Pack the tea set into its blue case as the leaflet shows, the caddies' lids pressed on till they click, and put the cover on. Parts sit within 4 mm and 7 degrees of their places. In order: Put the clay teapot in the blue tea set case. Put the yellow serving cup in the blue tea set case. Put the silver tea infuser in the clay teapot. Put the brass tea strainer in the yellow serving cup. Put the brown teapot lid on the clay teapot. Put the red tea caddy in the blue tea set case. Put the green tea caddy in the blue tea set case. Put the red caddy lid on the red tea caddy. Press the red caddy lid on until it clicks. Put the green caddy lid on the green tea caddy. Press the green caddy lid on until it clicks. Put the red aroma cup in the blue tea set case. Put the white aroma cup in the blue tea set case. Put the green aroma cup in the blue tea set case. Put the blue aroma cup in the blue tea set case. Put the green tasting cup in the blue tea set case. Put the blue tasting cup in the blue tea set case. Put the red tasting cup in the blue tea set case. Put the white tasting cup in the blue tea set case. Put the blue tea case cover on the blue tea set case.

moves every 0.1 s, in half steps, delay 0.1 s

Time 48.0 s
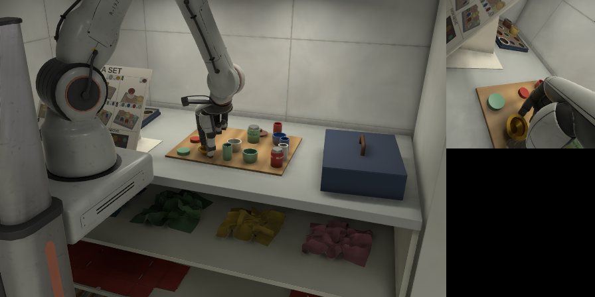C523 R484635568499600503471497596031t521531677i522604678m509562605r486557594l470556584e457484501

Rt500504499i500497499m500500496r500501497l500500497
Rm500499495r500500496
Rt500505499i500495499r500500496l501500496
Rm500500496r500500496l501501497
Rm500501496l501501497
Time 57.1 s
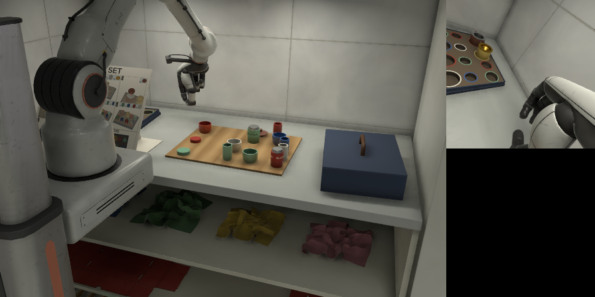C523 R468621639499600503467496594013t524542655i525589657m509562605r486557594l470555585e448499530

R578500463t500499500
R577500464t500501499i500497499m500500499r500500498l500501498
R578500463498498501500t500502500i500499500m499500500r500501500l500501500
R578498463t500502499i500498499r500500499l500500499
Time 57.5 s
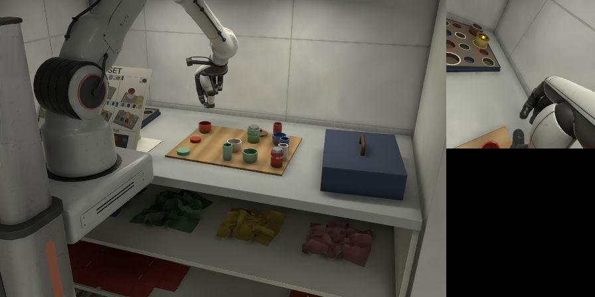C523 R485622631499600503465497594011t524543655i525588656m509562604r486557593l470556584e456501527

R578498463499498498500t500502500i500501500m500500501r500500501l500500501
R577498464
R580500464
R577502464500498500500
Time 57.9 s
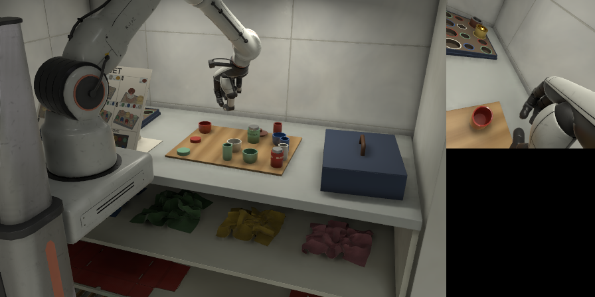C523 R505622622499600503464497593009t524545655i525589656m509562605r486557594l469556585e464504524

R577506464
R577508464
R575514465
R573522465
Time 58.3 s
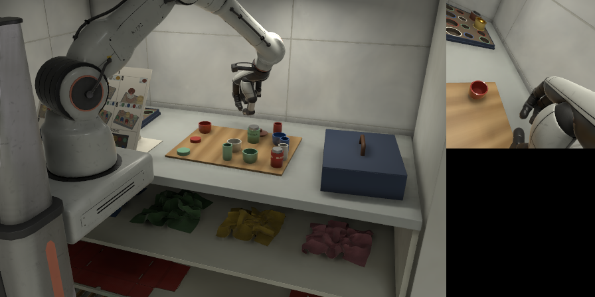C523 R522624615499600503463497593009t524545655i525589656m509562605r486557594l469556585e473510522

R561532470
R548538476499498498500
R527534488
R512528493
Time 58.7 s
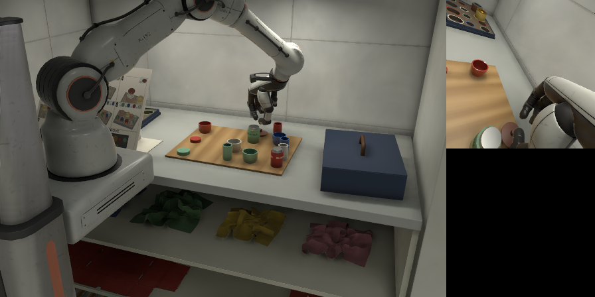C523 R531632611498600502462497592009t524545655i525589656m509562605r486557594l469556585e480518522

R500514497
R499502498
hold
hold
hold
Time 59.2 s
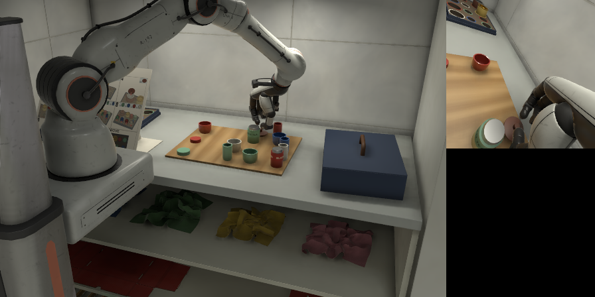C523 R531634611499600502462497593009t524545655i525589656m509562605r486557594l469556585e480519522

hold
R497498500
R496498501
hold
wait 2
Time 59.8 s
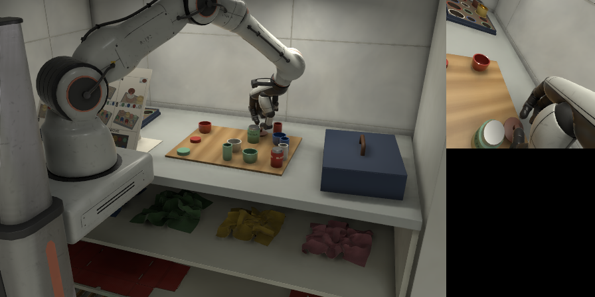C523 R530634611499600502462497593009t524545655i525589656m509562605r486557594l469556585e480519522

R499504498
R500510500
R500518500
R500520500
R500516500
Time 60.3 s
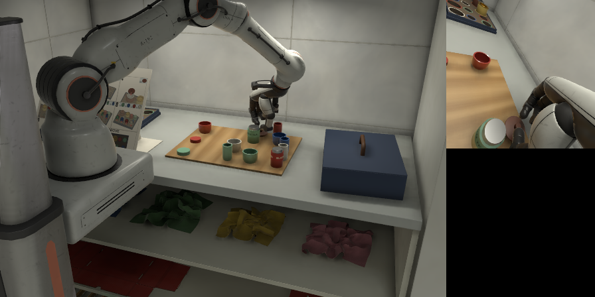C523 R531638611499600502462498593009t524545655i525589656m509562605r486557594l469556585e481522523

R500510500
hold
hold
hold
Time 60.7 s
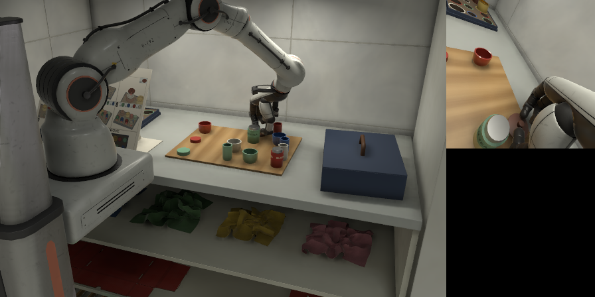C523 R531639611499600502462497593009t524545654i525589656m509562605r486557594l469556585e481523523

Rt500502500i500498500
Rt500504500i500495500
Rt500504500
Rt500503500i500495500
Rt500503500i500495500
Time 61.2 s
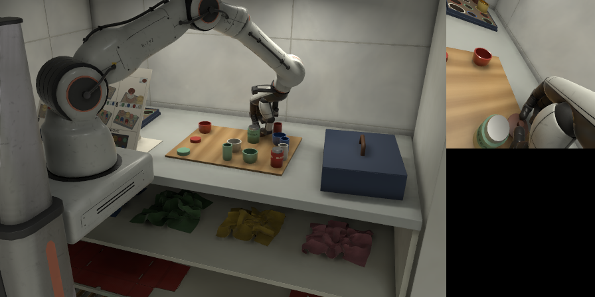C523 R531639611499600502462497593003t524549655i525584656m509562605r486557594l469556585e481523523

hold
Rt500498500i500495500
Rt500500499i500499499
Rt501503498i501498498m500500497r500500497l501500497
Rm500499495r500500496l501501496
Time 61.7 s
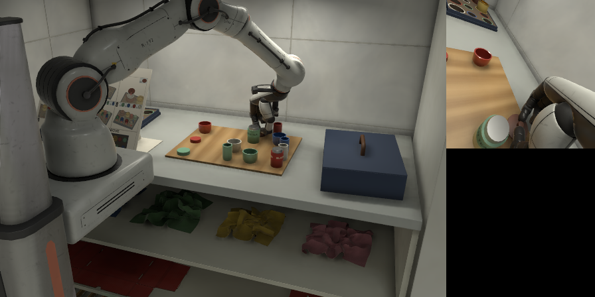C523 R531639611499600502462497593001t524549654i526581656m509562604r486557592l470556583e481523523

Rt500504499i500497499r500500496
Rm500500495r500500496l501501496
Rm500500495r500500496
Rt501503499r500501496l500501497
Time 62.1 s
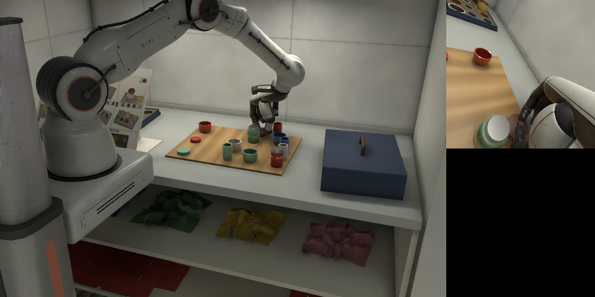C523 R531639611499600502462497593000t524550654i526581656m509561597r486557587l470557578e481523523

Rm500500496r500501496l500501497
R497496500
R497482500m500501497r499501497l500501497
R494466500
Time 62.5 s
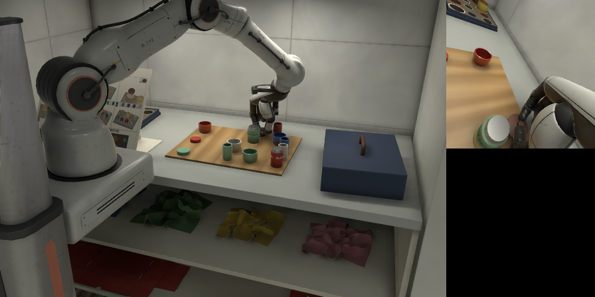C523 R531638611499600502462497593000t525550654i526581656m509562593r486558583l469558575e481522523

R480448507m500502498r499502498
R460442515
R433450525500502500500
R412462535
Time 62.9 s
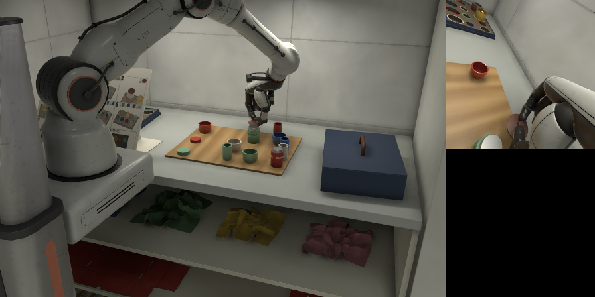C523 R522627615499600503463497593001t525550654i526581656m509564591r485560582l469559574e475512522

R401474541
R399482541498500501500
R400490540
R399492541501502502500
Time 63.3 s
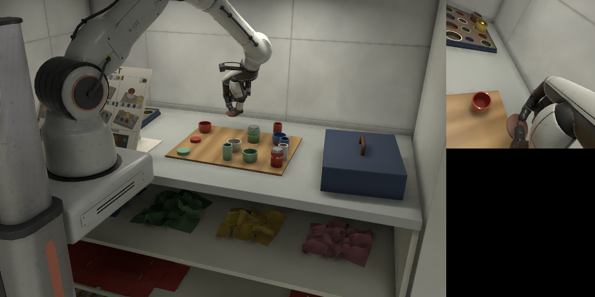C523 R501624624499600502463498593001t525550654i526581656m509564591r485560582l469559574e463505525

R399494541
R397494539
R399496541
R400496540500502500500
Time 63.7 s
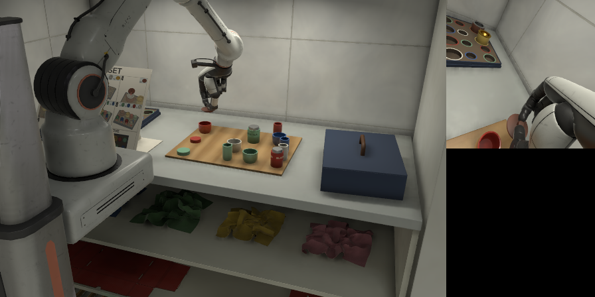C523 R479623633499600502464498593001t525550654i526581656m509564591r485560582l469559574e453501529

R399498541
R397496542503502500500
R400496540503502500500
R400494540
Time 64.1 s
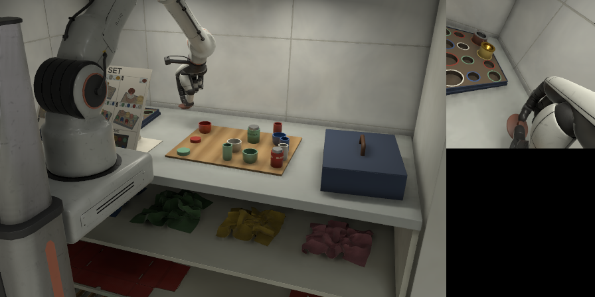C523 R454623644499600502466498594001t525550654i526581656m509564591r485560582l469559574e443500533

R399494541501502502500
R399496541
R400496540503502500500
R399496541503502500500
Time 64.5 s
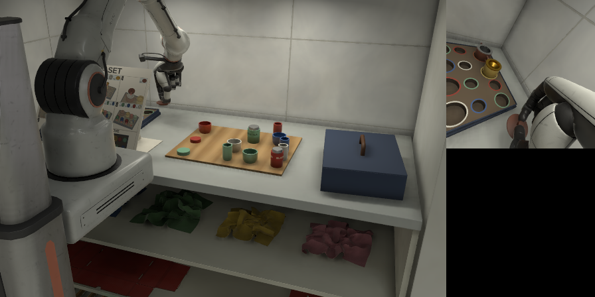C523 R432622653499600502468498595001t525550654i526581656m509564591r485560582l469559574e433501537

R400496540
R399496541
R402494538503502500500
R402496538
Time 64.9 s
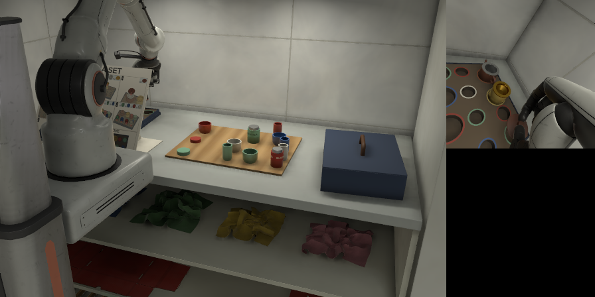C523 R410622662499600502469498595001t525550654i526581656m509564591r485560582l469559574e423505541

R401494541503502500500
R400496540501502502500
R400494540
R406496537
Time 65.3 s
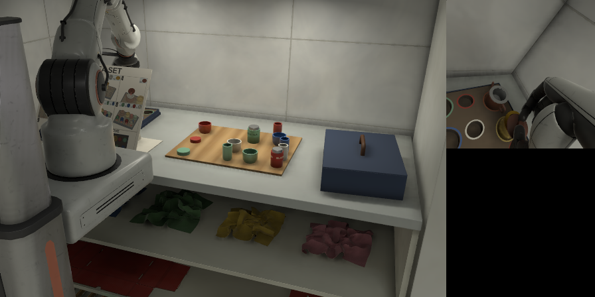C523 R391622671499600501470498595001t525550654i526581656m509564591r485560582l469559574e413513546

R418496533503502500500
R431500527
R454504517
R475510508
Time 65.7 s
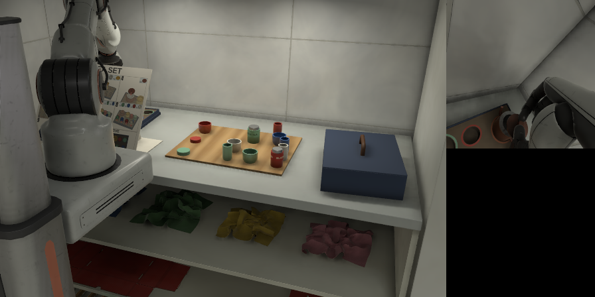C523 R375623677500600502471498596001t525550654i526581656m509564591r485560582l469559574e406522550

R491506502
hold
R502496499
hold
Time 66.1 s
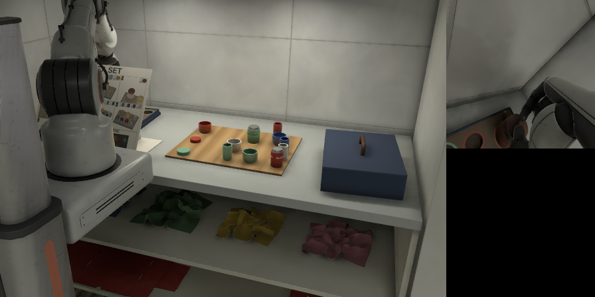C523 R374624678499600502471497596001t525550654i526581656m509564591r485560582l469559574e405523550

hold
hold
R503496497
R505496496
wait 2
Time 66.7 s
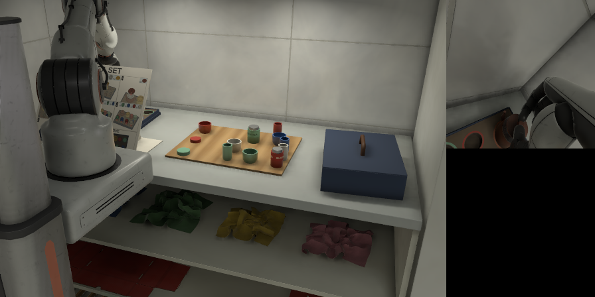C523 R374624678499600503471497596001t525550654i526581656m509564591r485560582l469559574e406523550

hold
R502502499
R500508500
R500512500
R502510499t500502499
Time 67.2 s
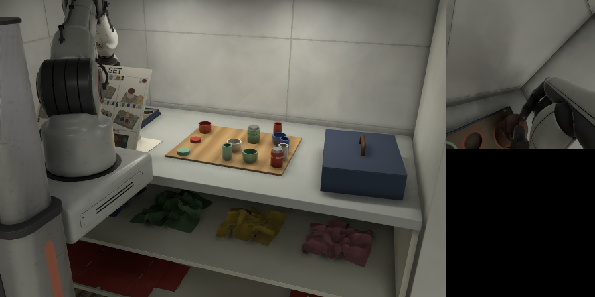C523 R374626678499600502471498596001t525550654i526581656m509564591r485560582l469559574e405524551

R500508497t500501500i500499500
R500506497t500499500i500501500
R500504497
Rt500498500i500502500
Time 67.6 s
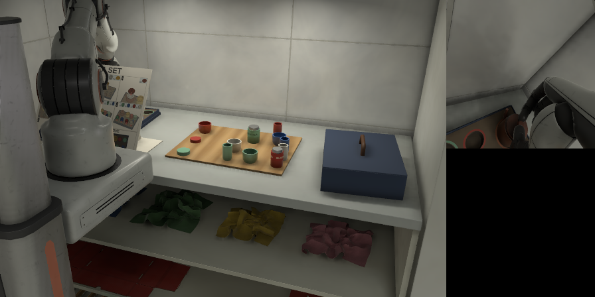C523 R374628678499600502470497596003t524549654i526582656m509564591r485560582l469559574e405525551

Rt500497500i499503500
hold
Rt500499500i500503500m500499505r500499503l501498503
Ri500502500m500499508r500500505l500498505
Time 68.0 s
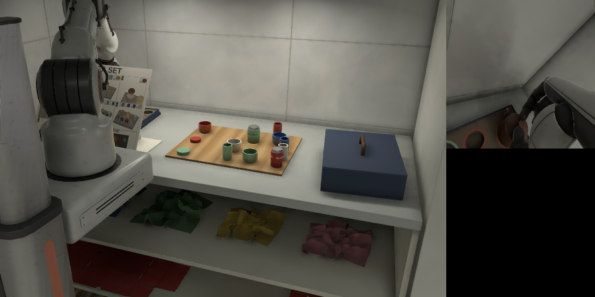C523 R374628678499600503471497596007t524546654i525585656m509563593r485559582l469558575e405525551

R500496497m500499510r500499505l500500505
R502480496m500500503l500500504
R505460493t500498500i499503500m499500503r500500503
R517444486t500492500i499508500m499500503r500500503l500500502
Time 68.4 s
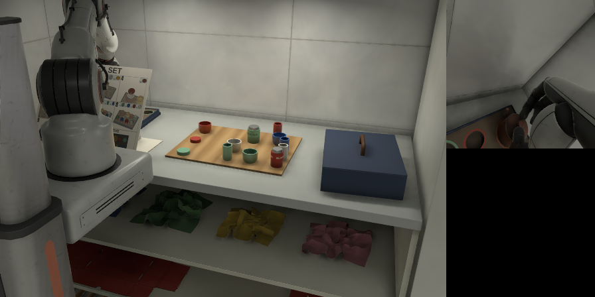C523 R375624678499600503471497596007t524546654i525587657m509562601r486559588l469557581e406523550

R534438472t499487501i498513500r500500503l500500502
R556442455t499488501i499511500m500500503r500500503
R573454441t499493500l501499501
R584470435r500499502l501499501
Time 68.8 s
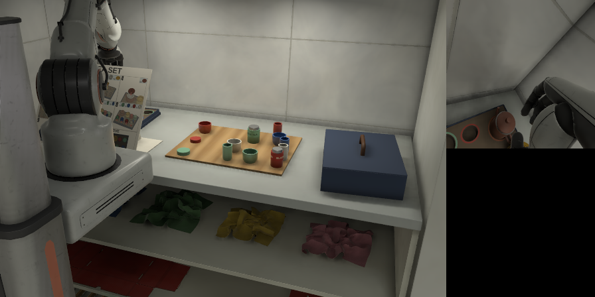C523 R383614671499600504471496596026t524533655i524600657m509562605r486559591l469557582e411507542

R585480434l501499501
R584486432r500499502l501499501
R587490429l501499501
R587494429
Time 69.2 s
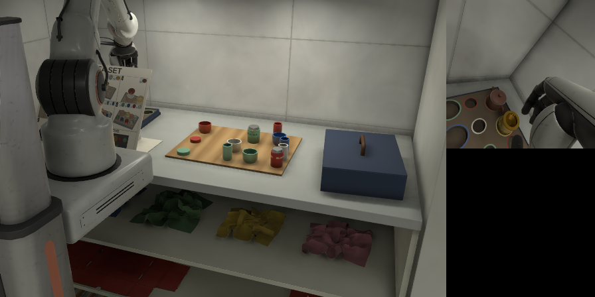C523 R401610657499600504471496596028t523532655i524601657m509562605r486557594l470556584e419495532

R589498428
R587500429
R585500431
R590500430
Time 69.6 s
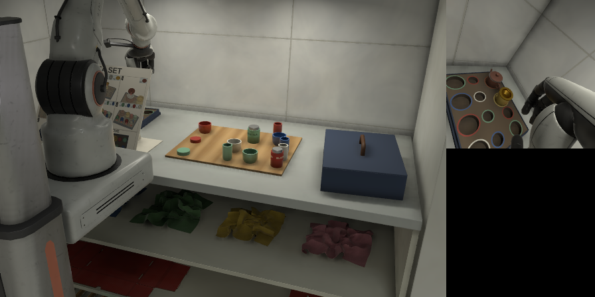C523 R420609642499600504471496596028t523532655i524601657m509562605r486557594l470555584e426487523

R590500430
R589502428
R587502429
R589502428
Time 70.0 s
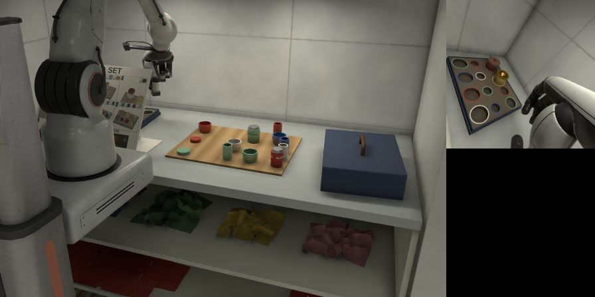C523 R438609627499600504471496596028t523532655i524601657m509562605r486557594l470555584e433482515

R587500429
R589500428
R587502429
R588502431
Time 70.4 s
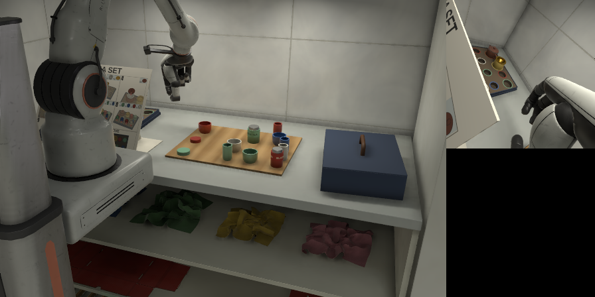C523 R457609613499600504471496596028t523532655i524601657m509562605r486557594l470555584e438480507

R590502430
R587500429
R587500429497500497500
R587500429
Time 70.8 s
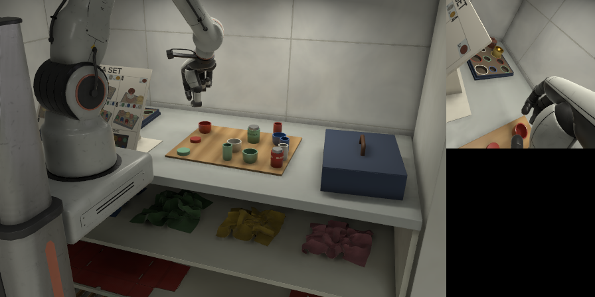C523 R476609598499600504471496596028t523532655i524601657m509562605r486557594l470555584e444479502

R585500431
R585500431
R587500432
R587502429
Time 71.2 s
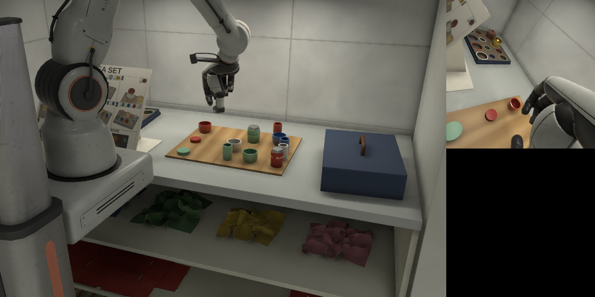C523 R496609581499600504471496595028t523532655i524601657m509562605r486557594l470555584e451480497

R587502429
R587504429
R585508431
R585514431
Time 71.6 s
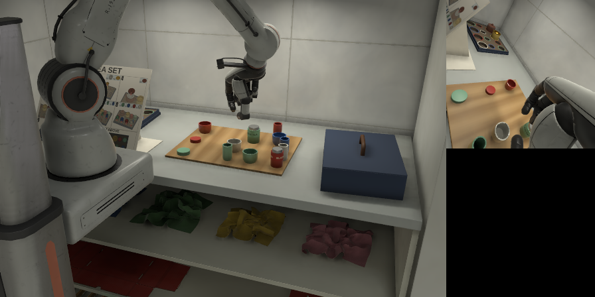C523 R515610566499600504470496595028t523532655i524601657m509562605r486557594l470555584e460483493

R584516432
R582524433
R576534438
R561544451
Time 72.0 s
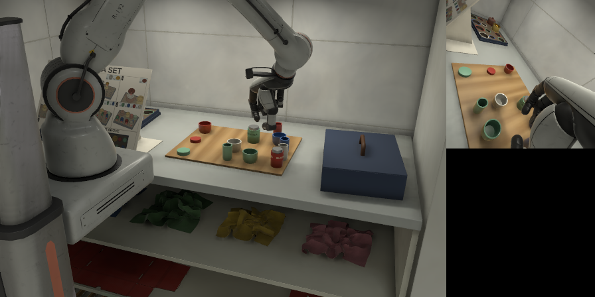C523 R531614554499600504470496595028t523532655i524601657m509562605r486557594l470555584e472489490

R541548465
R520542480
R506532492
R500516500
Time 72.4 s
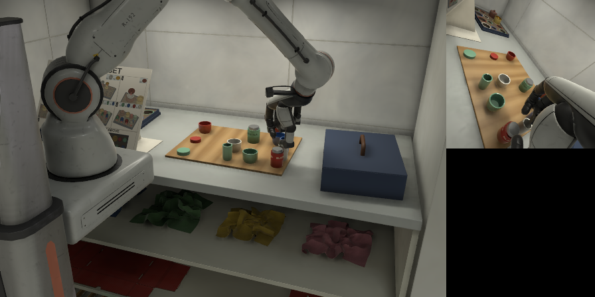C523 R539624547498600503471496595028t523532655i524601657m509562605r486557594l470555584e479495490

hold
hold
hold
hold
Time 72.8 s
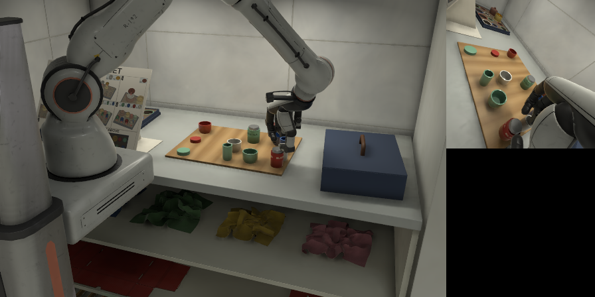C523 R539626548499600503471497596028t523532655i524601657m509562605r486557594l470555584e479496490

hold
R496498498
R494498500
hold
hold
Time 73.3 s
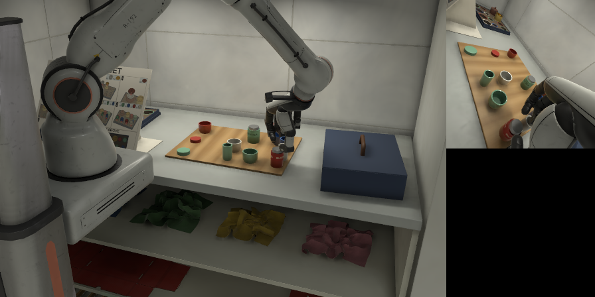C523 R538626548499600503471497596028t523532655i524601657m509562605r486557594l470555584e479495490

hold
R498504501
R497510503
R498516504
R500520503
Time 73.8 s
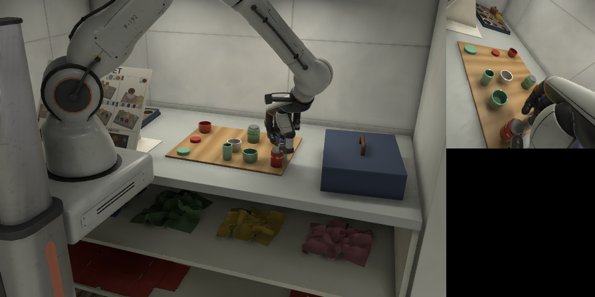C523 R538628548499600503471497596028t523532655i524601657m509562605r486557594l470555584e480497491

R500522500
R499522498t501505500i500498500
R499516498t501507500i500496500
R497510500i500495500
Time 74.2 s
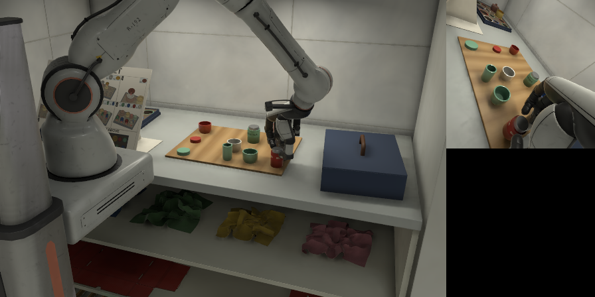C523 R539633548499600503471497596022t524537655i524598657m509562605r486557594l470555584e482499492

Rt500504500i500495500
Rt500502500i501495500
Rt499497500i500498500
Rt500499499i500498499m500500499r500500499
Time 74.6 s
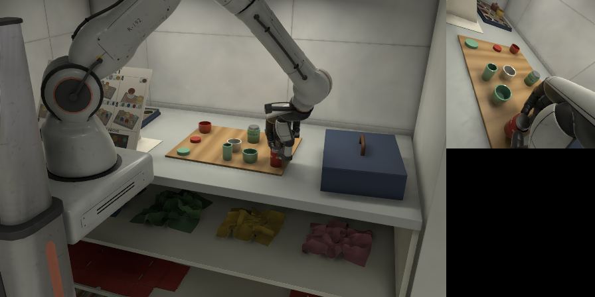C523 R538633549499600503471497596020t524537655i524595657m509562605r486557594l470555584e482499492

Rt500502499i500497498m500500495r500500496l500501497
Ri501496498l501501496
R499496498t501505499i501495499m500500495r500500496l501501496
R499482498m500500496r500500496l501501496
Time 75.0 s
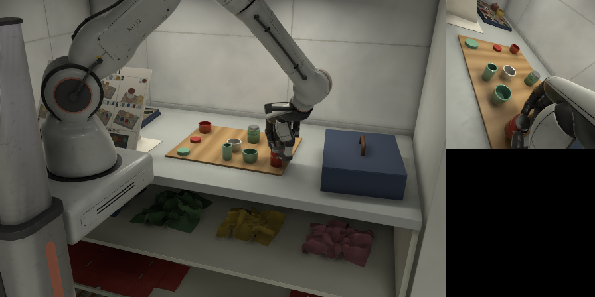C523 R538633549499600503471497596018t524538654i524593656m509562600r486557590l470556581e482499492

R496466501m500500496r500500496
R482450513m500500496r500501496l500501497
R468442530m500500496r500501496l500501497
R449450551m500500496r500501496l500501497
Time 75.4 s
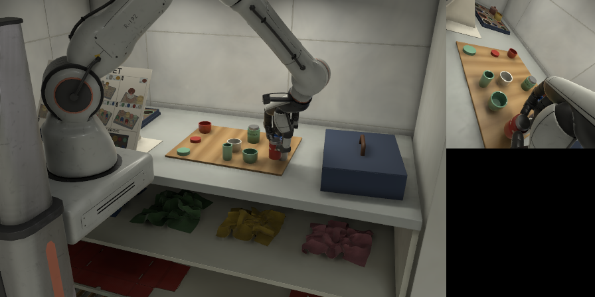C523 R535624552500600503471497596018t524539654i524593657m509562594r486558585l470558576e476494492

R434464568m500500496r500501496l500501497
R429476578
R429484580m500501497r499502498l500501498
R429490583
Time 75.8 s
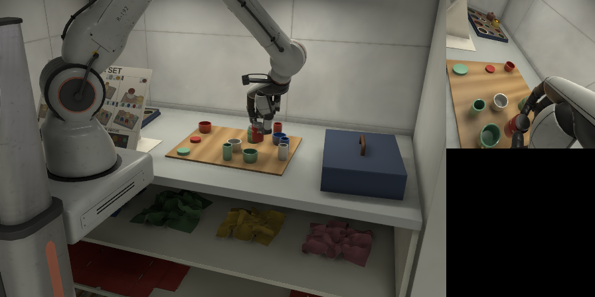C523 R519618570500600502471498596018t524539654i524593657m509563589r486559581l469559573e467488497

R430494582
R430496585m500501500r500502499
R430496585
R430496582
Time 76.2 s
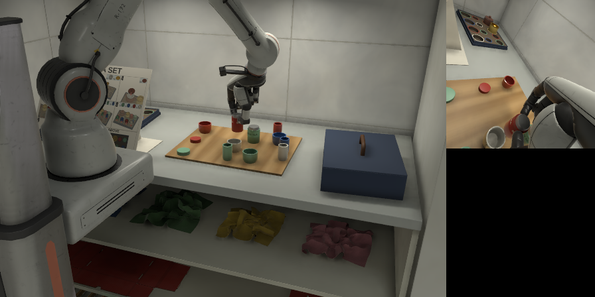C523 R506618587499600501471498596019t524539654i524593657m509564589r486561580l469559572e460487505

R430498582
R428498582
R426498580
R424498577
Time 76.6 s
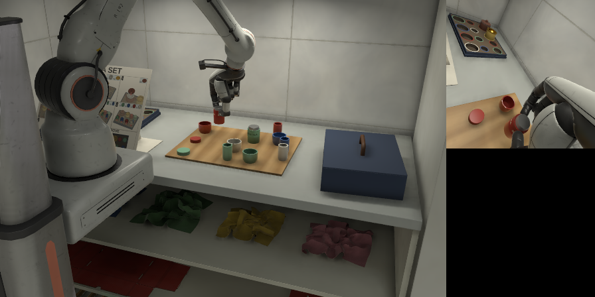C523 R488618607500600501471499596019t524539654i524593657m509564589r486561580l469559572e454488512

R421498577
R421496574
R417496570
R415498566
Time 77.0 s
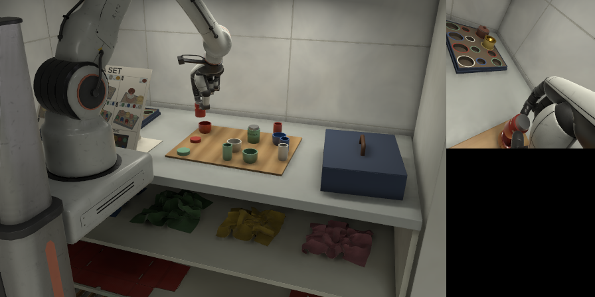C523 R473618621500600501471499596019t524539654i524593657m509564589r486561580l469559572e447490519

R413498565
R412496563
R411496562504500502500
R408498559
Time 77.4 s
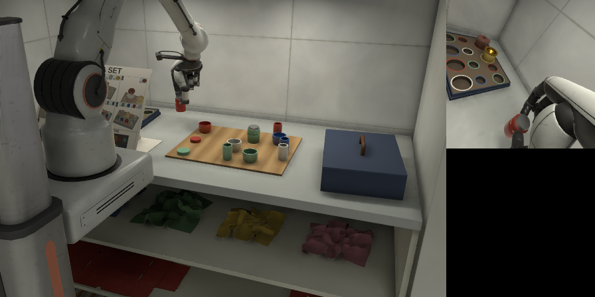C523 R451618637499600502471498596019t524539654i524593657m509564589r486561580l469559572e440492526

R410498558
R410496558
R408498559
R410500560
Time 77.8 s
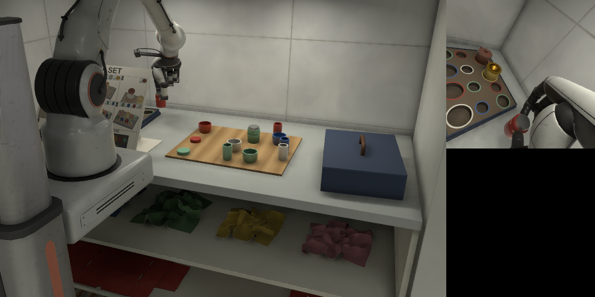C523 R431618650499600502471498596019t524539654i524593657m509564589r486561580l469559572e432496533

R412502561
R417506560
R421514558
R432524552
